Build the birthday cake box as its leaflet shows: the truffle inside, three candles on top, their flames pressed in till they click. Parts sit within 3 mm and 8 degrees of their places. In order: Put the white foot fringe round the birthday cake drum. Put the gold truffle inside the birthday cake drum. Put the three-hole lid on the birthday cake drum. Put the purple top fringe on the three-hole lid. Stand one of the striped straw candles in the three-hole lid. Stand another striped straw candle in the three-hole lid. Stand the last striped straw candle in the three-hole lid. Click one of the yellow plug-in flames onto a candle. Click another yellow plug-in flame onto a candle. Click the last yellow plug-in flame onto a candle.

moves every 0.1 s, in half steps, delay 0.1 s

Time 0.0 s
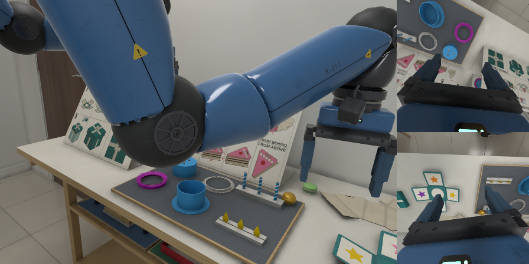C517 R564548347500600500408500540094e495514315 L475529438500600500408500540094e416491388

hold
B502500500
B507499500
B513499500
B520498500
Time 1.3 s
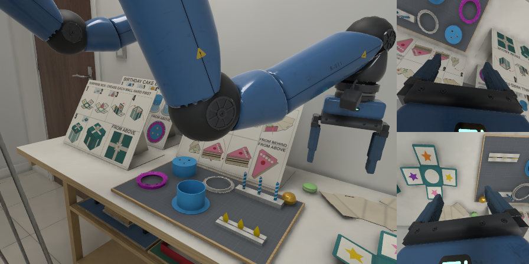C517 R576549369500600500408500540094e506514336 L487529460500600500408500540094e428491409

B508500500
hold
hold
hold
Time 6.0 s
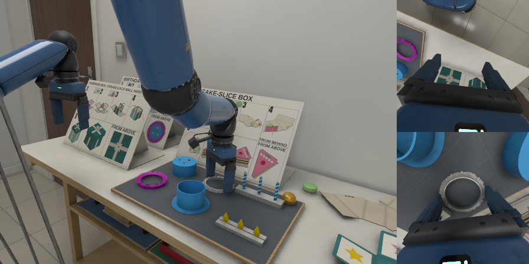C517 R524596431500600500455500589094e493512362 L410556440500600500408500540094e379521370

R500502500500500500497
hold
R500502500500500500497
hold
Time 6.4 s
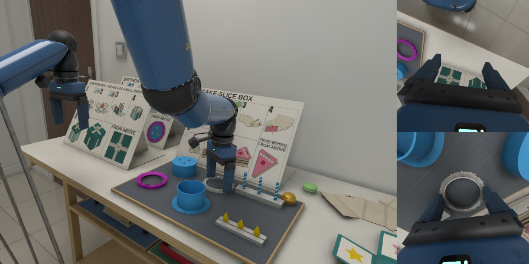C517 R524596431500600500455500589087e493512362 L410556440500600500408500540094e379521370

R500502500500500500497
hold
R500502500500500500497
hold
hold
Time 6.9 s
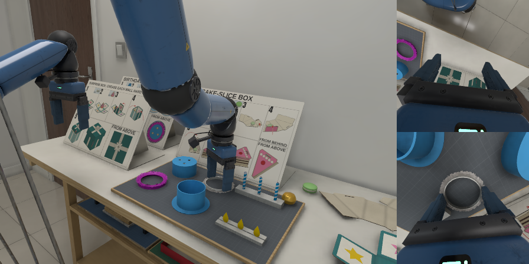C517 R524596431500600500455500589082e493512362 L410556440500600500408500540094e379521370

hold
R499498496
R496486493
R490464487
R480440477
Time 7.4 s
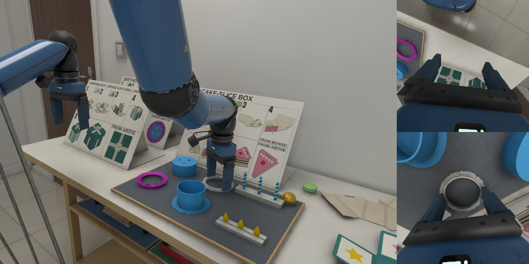C517 R524593430500600500455500589081e492513360 L410556440500600500408500540094e379521370

R469430460
R459436447
R450456437
R443478427
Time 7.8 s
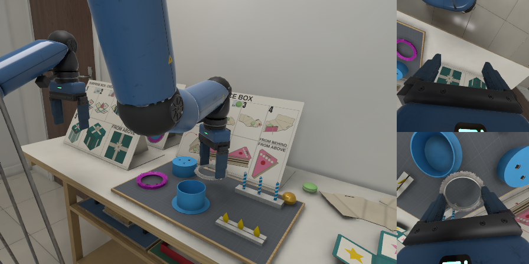C517 R516580421501600501455500589081e486518349 L410556440500600500408500540094e379521370

R443496427
R451508436
R465512456
R483512477
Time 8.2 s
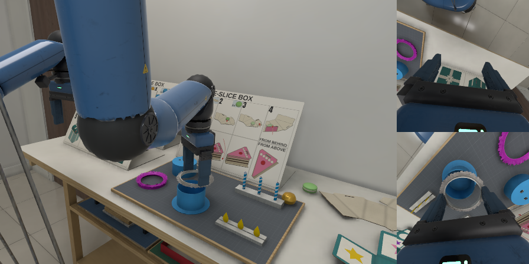C517 R505579406501600500455500589081e479521332 L410556440500600500408500540094e379521370

R494510491
hold
hold
hold
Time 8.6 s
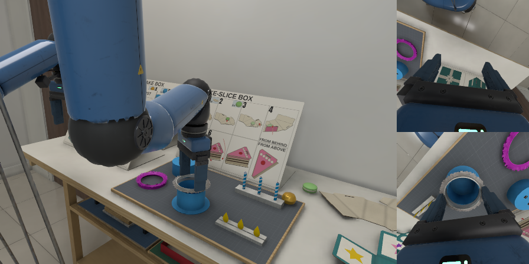C517 R503581405500600500455500589081e478521329 L410556440500600500408500540094e379521370

hold
hold
R500502500
R500506500
R501510501
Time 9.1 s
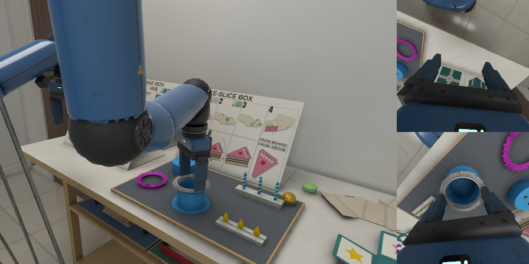C517 R503581404500600500455500589081e478521329 L410556440500600500408500540094e379521370

R500514500
R500520500
R499526499
R500532500
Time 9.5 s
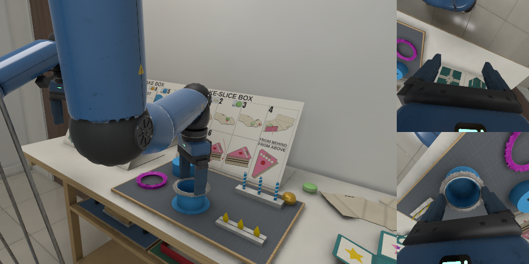C517 R503584405500600500455500589081e478521329 L410556440500600500408500540094e379521370

R500536500
R500536500
R500530500
R500520500
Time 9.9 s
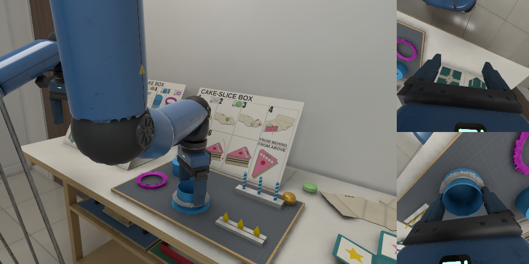C517 R503592405500600500455500589081e478521330 L410556440500600500408500540094e379521370

R500510500
R500504500
hold
hold
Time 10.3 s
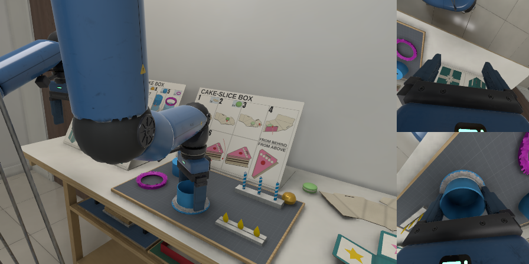C517 R503595405500600500455500589081e478521330 L410556440500600500408500540094e379521370

R500500500500500500512
hold
hold
hold
R500492500
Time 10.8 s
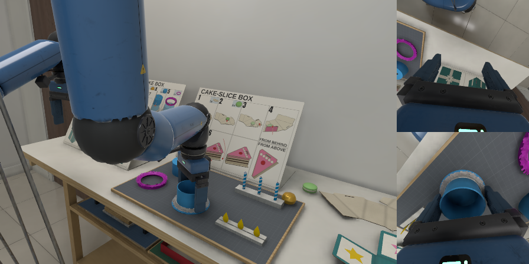C517 R503595405500600500455500589093e478521330 L410556440500600500408500540094e379521370

R501480499
R504458499
R508434500
R523426503
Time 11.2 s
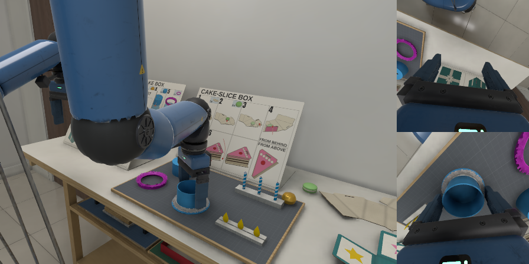C517 R504590405500600500455500589093e478521329 L410556440500600500408500540094e379521370

R541434505
R565452506
R588472509499498501500
R599486509
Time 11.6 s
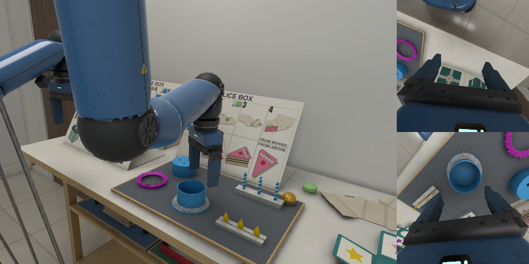C517 R513576405500600501455500589093e480521332 L410556440500600500408500540094e379521370

R603488511499498499500
R603488511
R602490509501498499500
R600496508
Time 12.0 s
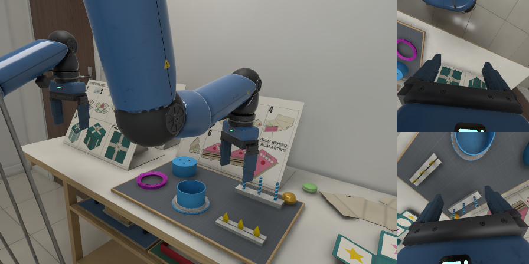C517 R535573408500600500454500589093e489519343 L410556440500600500408500540094e379521370

R598506508499498499500
R593522509499498499500
R586540511
R575548508501498499500
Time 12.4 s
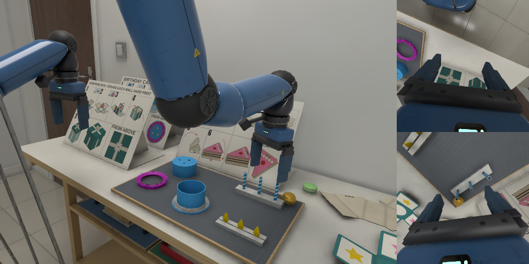C517 R556575409499600500453500588093e502514352 L410556440500600500408500540094e379521370

R562546506
R544536505
R525520503
R510508501
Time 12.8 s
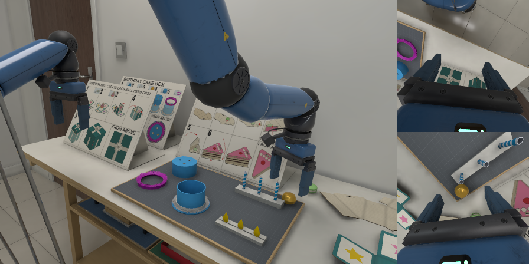C517 R571585411499600500452500588093e513507359 L410556440500600500408500540094e379521370

R503502500
hold
hold
R500504500500500500464
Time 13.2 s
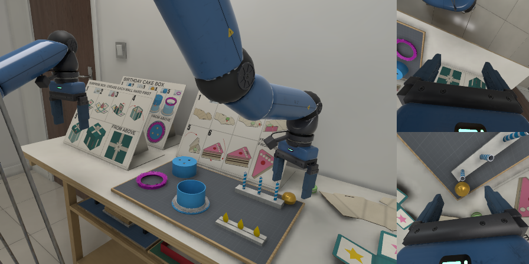C517 R572586411500600500452500588093e515505359 L410556440500600500408500540094e379521370

R500512500
R501520499
R501526499
R500526500
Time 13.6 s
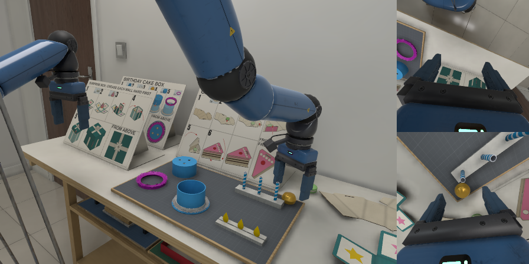C517 R572589411500600500452500588077e516505360 L410556440500600500408500540094e379521370

R500524500
R500516500
R500508500
R500502500
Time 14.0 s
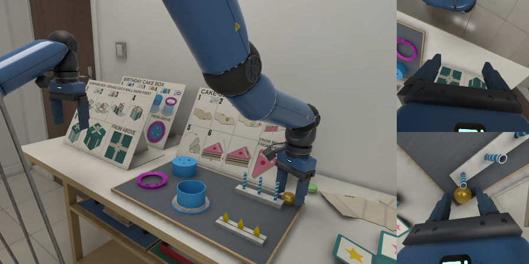C517 R572594411500600500452500588057e518503362 L410556440500600500408500540094e379521370

hold
hold
R500500500500500500497
hold
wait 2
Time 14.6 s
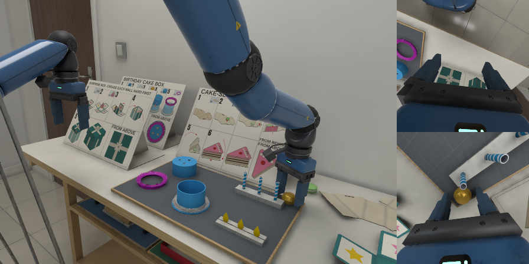C517 R572595411500600500452500588057e518502362 L410556440500600500408500540094e379521370

R500498500500500500497
hold
R499500499500500500497
hold
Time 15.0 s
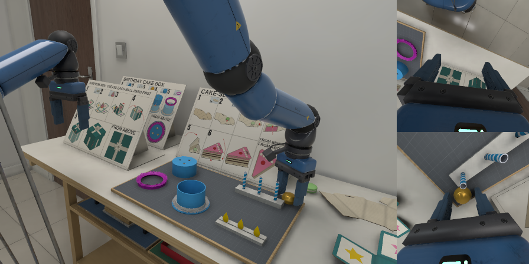C517 R572594411500600500452500588049e518502362 L410556440500600500408500540094e379521370

R500500500500500500497
hold
R500498500500500500497
hold
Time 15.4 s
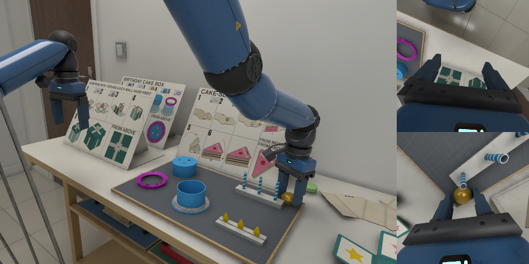C517 R572595411500600500452500588043e518502362 L410556440500600500408500540094e379521370

R500500500500500500497
hold
R500498500500500500497
hold
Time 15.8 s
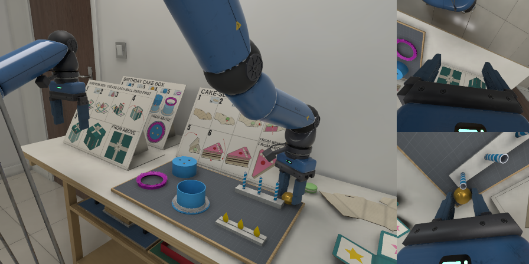C517 R572594411500600500452500588039e518502362 L410556440500600500408500540094e379521370

R499500499500500500497
hold
R500494500500500500497
R500482500
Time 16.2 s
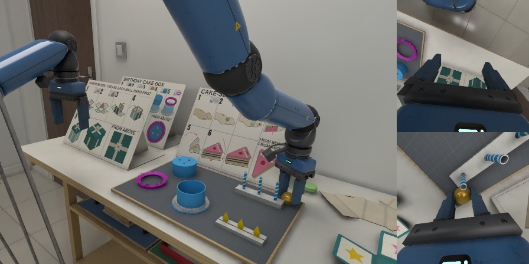C517 R572594410500600500452500588037e518503362 L410556440500600500408500540094e379521370

R494460500
R490432499
R480416497
R469414497
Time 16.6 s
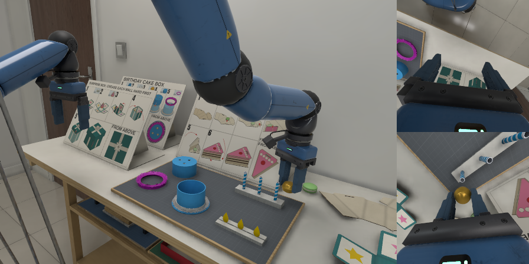C517 R571583411500600500452500588037e514506359 L410556440500600500408500540094e379521370

R449434494
R422462492
R404486491
R395498491
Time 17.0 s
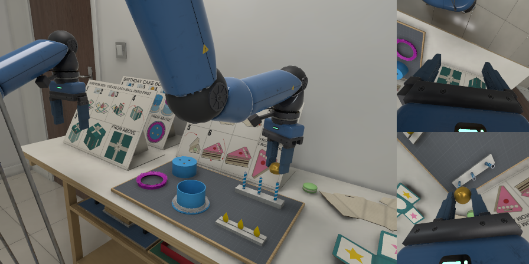C517 R557571409500600500452500588037e504513353 L410556440500600500408500540094e379521370

R391506489
R388510489
R391510489
R393510491
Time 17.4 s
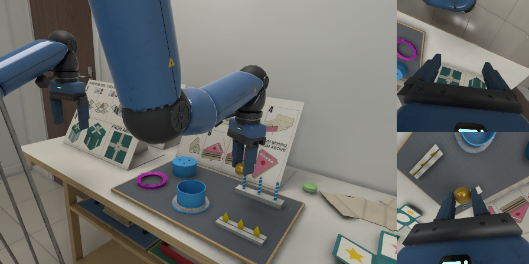C517 R534572407500600500452500588037e490519343 L410556440500600500408500540094e379521370

R393512491
R394512489
R410516491
R432522494
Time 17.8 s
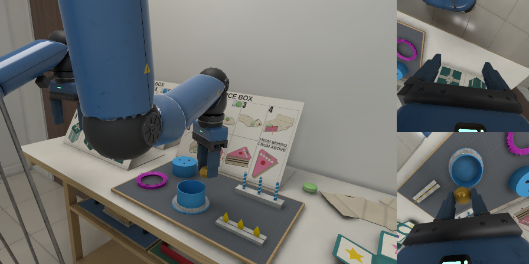C517 R511575405500600500452500588037e480521333 L410556440500600500408500540094e379521370

R459524495
R484520498
R497512500
hold
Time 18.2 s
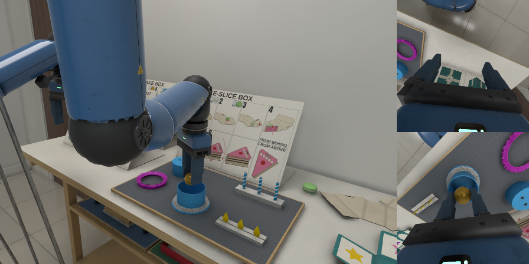C517 R503579404500600500452500588037e478521329 L410556440500600500408500540094e379521370

hold
hold
hold
hold
R500504500
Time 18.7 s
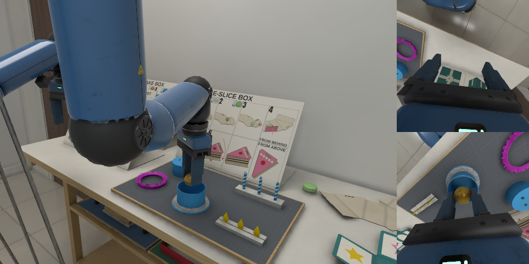C517 R503579404500600500452500588037e478521329 L410556440500600500408500540094e379521370

R500508500
R500512500
R500516500
R500522500
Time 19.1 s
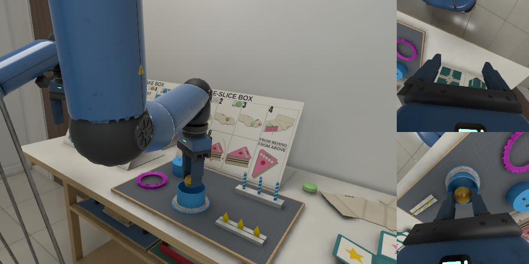C517 R503581405500600500452500588037e478521329 L410556440500600500408500540094e379521370

R500530500
R500536500
R500536500
R500526500
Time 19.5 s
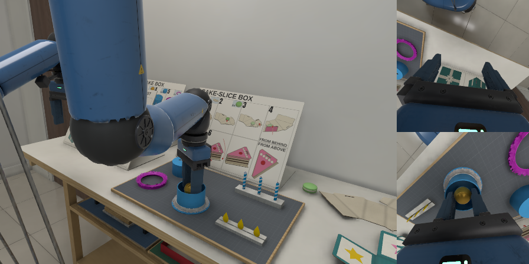C517 R503588405500600500452500588037e478521329 L410556440500600500408500540094e379521370

R500514500
hold
hold
R500500500500500500504
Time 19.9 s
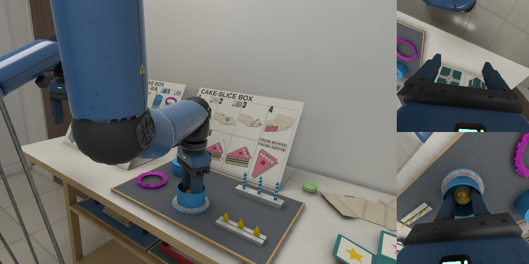C517 R503592405500600500452500588037e478521330 L410556440500600500408500540094e379521370

hold
R500498500
R500490500
R500480500
R500462500
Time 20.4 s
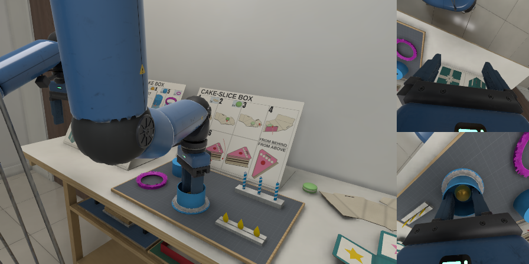C517 R503591405500600500452500588041e478521330 L410556440500600500408500540094e379521370

R497448503
R496448518
R493458541
R491472568
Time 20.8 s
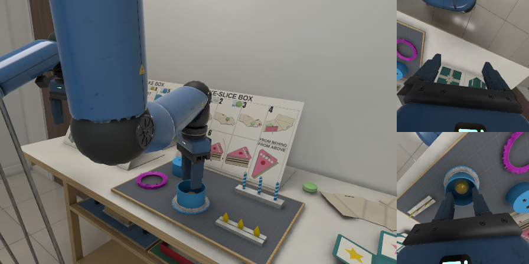C517 R503581406500600500452500588041e478521330 L410556440500600500408500540094e379521370

R488484588
R485490599
R484490600
R484490597
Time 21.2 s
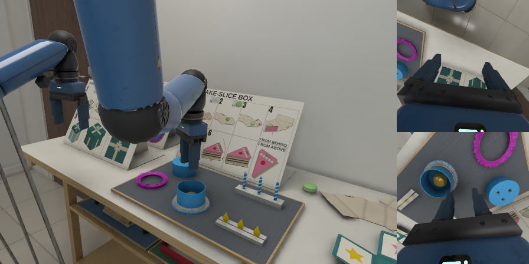C517 R500577424500600500452500588041e482519347 L410556440500600500408500540094e379521370

R484490595
R487490583
R490492564
R493494541
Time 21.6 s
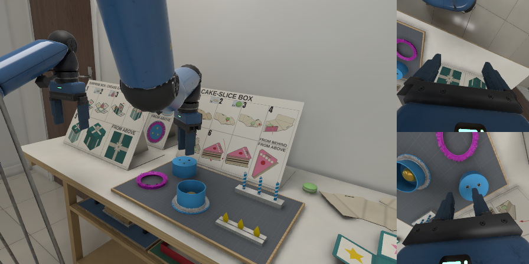C517 R497575445500600499452501588041e484511367 L410556440500600500408500540094e379521370

R496496521
R500498508
hold
hold
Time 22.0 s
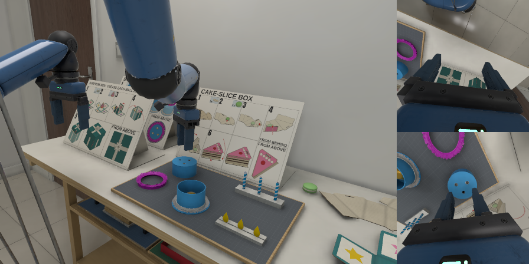C517 R496574451500600500452500588041e484508373 L410556440500600500408500540094e379521370

hold
R500506500500500500540
R500512500500500500540
R501516499500500500540
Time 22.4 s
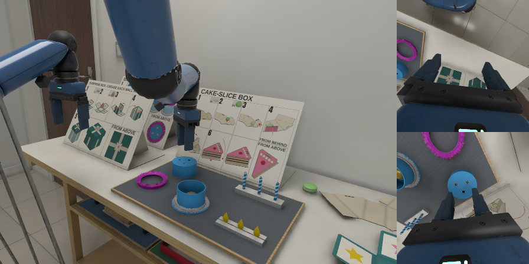C517 R496575451500600500452500588041e484508373 L410556440500600500408500540094e379521370

R500520497500500500540
R499522499500500500533
R500524500
R500524500
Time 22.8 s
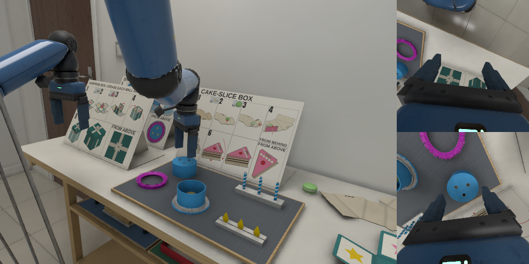C517 R496579451500600500452500588090e484507373 L410556440500600500408500540094e379521370

R501524499
R501524499
R500528500
R500530500
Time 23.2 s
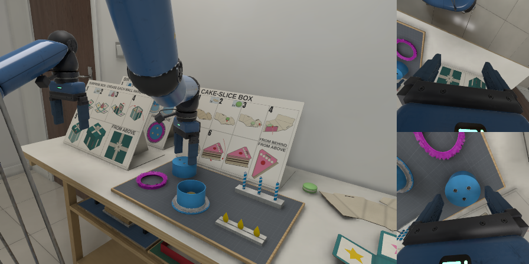C517 R497585451500600500452500588094e484507374 L410556440500600500408500540094e379521370

R499530499
R500522500
R500512500
R500504500
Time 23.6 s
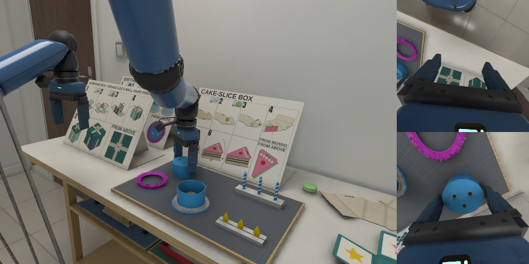C517 R497591451500600500452500588094e485505377 L410556440500600500408500540094e379521370

hold
hold
hold
R500500500500500500497
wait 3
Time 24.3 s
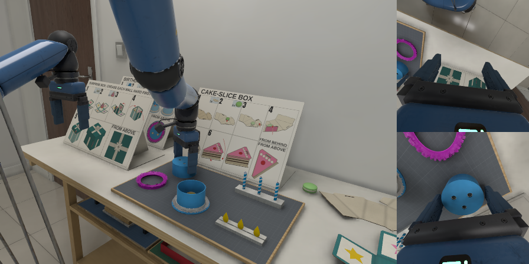C517 R497592451500600500452500588094e485505377 L410556440500600500408500540094e379521370

R499500499501500499497
hold
R501500499500500500497
hold
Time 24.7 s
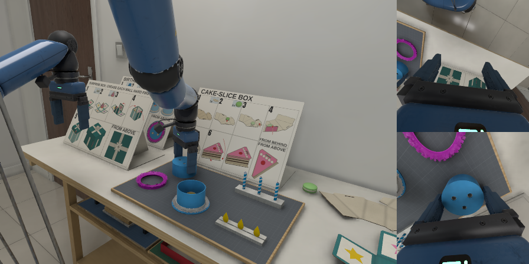C517 R496592451500600500452500588088e485505376 L410556440500600500408500540094e379521370

R500498500500500500497
hold
R499500499500500500497
hold
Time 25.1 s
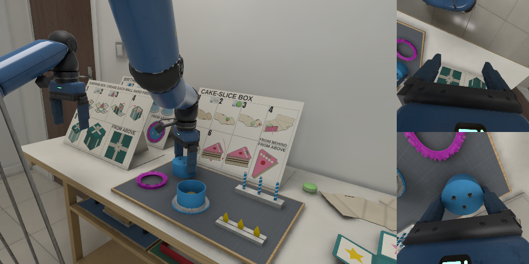C517 R497592451500600500452500588082e485505376 L410556440500600500408500540094e379521370

hold
R501494496500498500500
R501486490500496500500
R504474473500492500500
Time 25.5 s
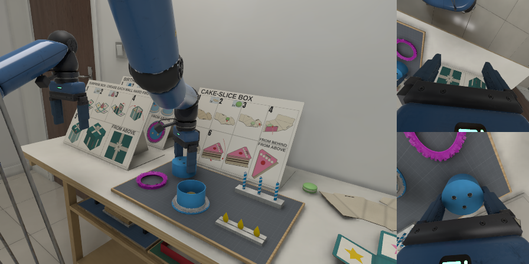C517 R497591450500600500451500587081e485506376 L410556440500600500408500540094e379521370

R507464453500488500500
R510460431500484500500
R512458418500480500500
R513460414499478499500
